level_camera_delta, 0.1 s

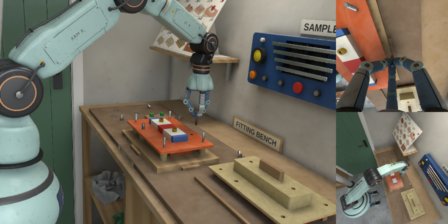R 125 341 1135, -1 100 0, 94 1 -33, 5, tips 0 -10 146, 9 5 146, -9 6 146. Base. Camera 475, 2 29 96, 100 -6 0

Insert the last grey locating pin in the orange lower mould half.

R496492485500507500495t500509495i488493493m512493493 B500500500
